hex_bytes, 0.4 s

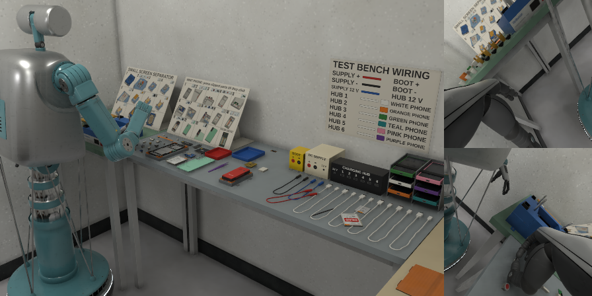R -440 738 1963, 0 100 0, -74 0 67, 2, tips 18 33 107, 18 58 108, 7 43 69. L -939 823 2010, 0 100 0, -67 0 -75, 96, tips 15 12 123, 21 -106 124, 4 -106 125. Base. Camera 1543, 0 36 93, 100 1 0

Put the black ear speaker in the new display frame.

80280277E800800800FEF8008008008008008008018017DB800800800800800800000800800800800800800800800800800800800
